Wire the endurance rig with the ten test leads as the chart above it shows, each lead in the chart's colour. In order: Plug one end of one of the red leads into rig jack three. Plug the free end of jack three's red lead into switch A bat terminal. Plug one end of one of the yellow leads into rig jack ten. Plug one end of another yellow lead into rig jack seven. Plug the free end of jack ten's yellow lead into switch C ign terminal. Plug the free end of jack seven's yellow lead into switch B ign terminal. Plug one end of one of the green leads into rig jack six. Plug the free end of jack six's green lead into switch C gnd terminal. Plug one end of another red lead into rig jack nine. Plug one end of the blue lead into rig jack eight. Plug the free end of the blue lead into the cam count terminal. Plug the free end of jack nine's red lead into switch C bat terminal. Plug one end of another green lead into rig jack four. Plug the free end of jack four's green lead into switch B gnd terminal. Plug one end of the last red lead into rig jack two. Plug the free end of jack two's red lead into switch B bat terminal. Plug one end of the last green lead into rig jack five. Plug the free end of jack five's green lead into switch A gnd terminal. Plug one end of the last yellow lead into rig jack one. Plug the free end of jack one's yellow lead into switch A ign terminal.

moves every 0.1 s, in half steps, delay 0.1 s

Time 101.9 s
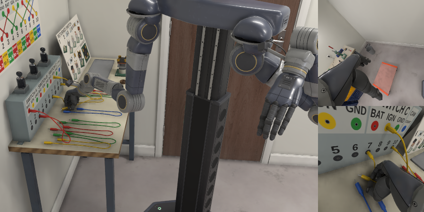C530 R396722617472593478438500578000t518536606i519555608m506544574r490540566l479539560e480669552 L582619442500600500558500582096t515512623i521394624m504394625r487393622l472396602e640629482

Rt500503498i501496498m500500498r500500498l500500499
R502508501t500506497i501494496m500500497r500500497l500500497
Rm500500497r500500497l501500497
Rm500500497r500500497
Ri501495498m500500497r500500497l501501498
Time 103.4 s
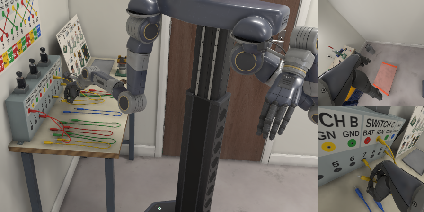C530 R396709617467593482451500587000t517537606i519553607m507545563r490542556l478542551e482669549 L582619442500600500558500582096t515512623i521394624m504394625r487393622l472396602e640629482

R496460480498524504500t501506497i501494497
R495464473498524504500t501505498i501495498r500501500
R496468470499526502500t501507497i501494497
R496470465499526502500t502508497i502493496
R496470465499524502500t502509496i502492495
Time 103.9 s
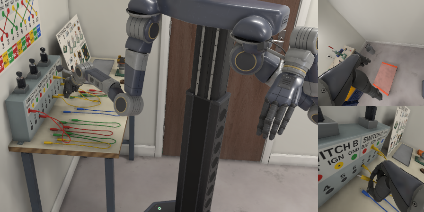C530 R395699610461592490474499596000t517537606i520553608m507545563r490543556l478542551e478664536 L581619442500600500558500582096t515512623i521394624m504394625r487393622l472396602e640629482

R495470467499524502500t502510495i502490494
R493472466497524501500t501509496i499491495
R489472466497524501500t502510495i500490494
R485474471499524502500t502511494i502489493
R485486484500520500500t502510495i502490494
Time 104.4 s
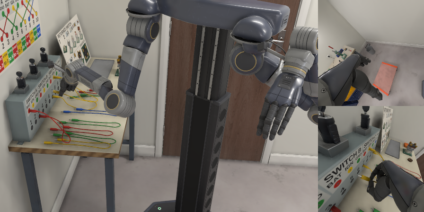C530 R392691600458591498497500600000t516538606i519552608m507545563r490543556l478542551e471654520 L581619442500600500558500582096t515512623i521394624m504394625r487393622l472396602e640629482

R486496498500514500500t502507497i501493496
R491500505500508500500t501505498i500495497
Rt502505498
hold
hold
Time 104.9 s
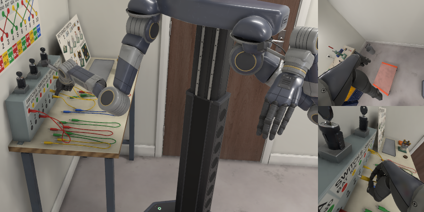C530 R390691600458591501504500600000t517537606i519553608m507545563r490543556l478542551e468652519 L581619442500600500558500582096t515512623i521394624m504394625r487393622l472396602e640629482

R498502505501502498500
R491506509500504496500
R489508510498504495500
R489506510500502496500
R490504507
